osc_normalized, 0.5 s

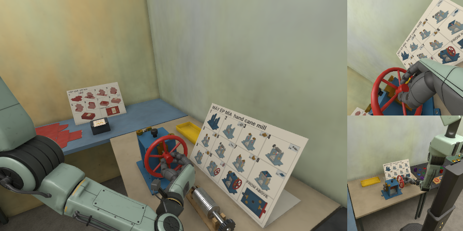R 509 -29 155, 11 99 0, 99 -11 -1, 20, tips 19 34 148, 30 73 150, 3 72 149, -13 50 70. Base. Camera 261 -510 553, 47 79 -38, 83 -54 -10

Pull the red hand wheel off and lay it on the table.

[-0.008, -0.078, 0.000, 0.000, 0.000, 0.000, 0.91, -0.003, -0.007, 0.006, -0.001, -0.007, -0.005, 0.000, 0.000, 0.000, 0.000, 0.005, -0.006, 0.000, 0.000, 0.000]
